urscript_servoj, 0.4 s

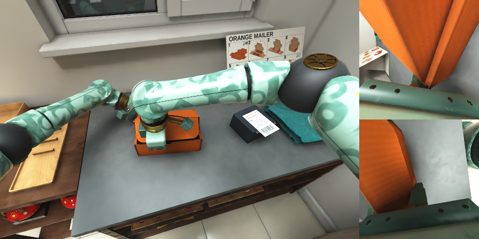R joints 103 -2 -105 87 115 -90 18, 453 76 856, 7 0 -100, -99 -12 -7, 0. L joints 73 31 -74 55 139 -69 30, 631 134 803, 9 -76 -65, -9 64 -76, 0. Torso joints 258. Base. Head 2 48. Camera 179 3 1290, 67 2 -74, 3 -100 0
servoj([1.7906, -0.0357, -1.8276, 1.5099, 2.0053, -1.5659, 0.3204]) # right
rq_move(255) # right
servoj([1.2809, 0.5324, -1.2928, 0.9573, 2.4291, -1.2070, 0.5222]) # left
rq_move(255) # left
set_torso([0.258])
set_base([0.000, 0.000, 0.0000])
set_head([0.0349, 0.8389])

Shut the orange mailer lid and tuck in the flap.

servoj([1.7526, -0.0635, -1.8088, 1.3559, 1.9792, -1.5664, 0.2052]) # right
servoj([1.2798, 0.5316, -1.2931, 0.9593, 2.4293, -1.2064, 0.5225]) # left
set_base([0.000, 0.000, -0.0002])
